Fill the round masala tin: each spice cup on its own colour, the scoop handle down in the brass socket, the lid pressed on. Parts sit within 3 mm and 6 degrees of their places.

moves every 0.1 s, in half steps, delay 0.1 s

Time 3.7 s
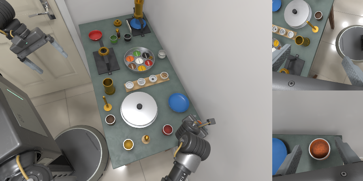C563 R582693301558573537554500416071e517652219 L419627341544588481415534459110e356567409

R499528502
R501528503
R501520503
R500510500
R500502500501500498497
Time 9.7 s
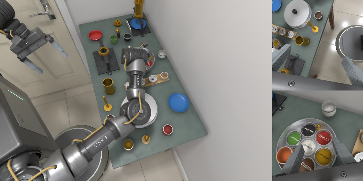C563 R514684396541573556581500441060e499644297 L419627341544588481415534459110e356567409

R589512424498540499505
R577522433498540499500
R564528444500538500500
R539536464500524500500
R523538479
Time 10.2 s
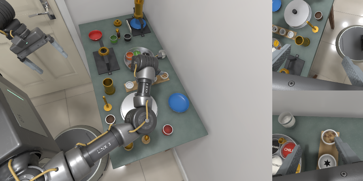C563 R534688379556573539557500418070e504646290 L419627341544588481415534459110e356567409

R510528490
hold
R500500500500500500500
hold
hold
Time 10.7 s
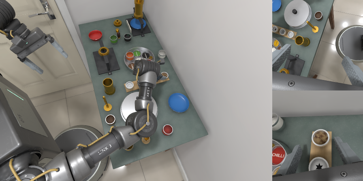C563 R538693376558573537553500415070e504648288 L419627341544588481415534459110e356567409

R503482495500498500500 L518510501498494499500
R513468482500496500500 L538522501494488499493
R532464456499494502500 L563538499489478499500
R549474429499494502500 L578548496485470498488
R556478410499492502500e545500413 L583554487483464497500
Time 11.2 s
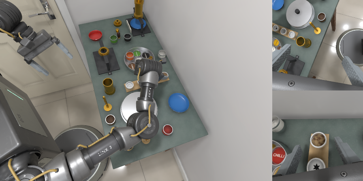C563 R540688373557573538555500416070e507646285 L425630341546587481419533452107e363569409

R553480402499490502500 L579556478483464497496
R542478397499490502500e542484397 L568554469484464496500
R531476393497490501500e541460390 L559552464484464496495
R517476393497490501500e537442385 L550548457482464495500
R504478392498490503500e530436382 L543550448481464496495
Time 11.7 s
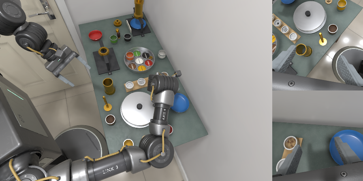C563 R551683350554574541561500421070e518643261 L443643336553583484437526427089e385574403

R490480388498490503500e523436378 L541554436483464497500
R477484390498490503500e511438382 L541556427484466496495e597502401
R464488392498490503500e502450386 L543558428484466496500
R456486399498490503500e496454394 L545558433484464496496
R448492406498490503500e487474401 L548560440483464497500
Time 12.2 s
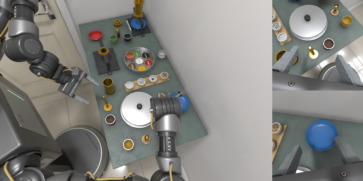C563 R549679324549575544567500426070e522629233 L454656321559580488462515409079e408576384

R447492415498492503500e488480415 L551556446483464497495
R457496434 L548552460483466497500
R471496458499496502500 L539548472484470496500
R485500482e494490478 L530562480490480497500
R493500496e500488496 L522582485494490499500
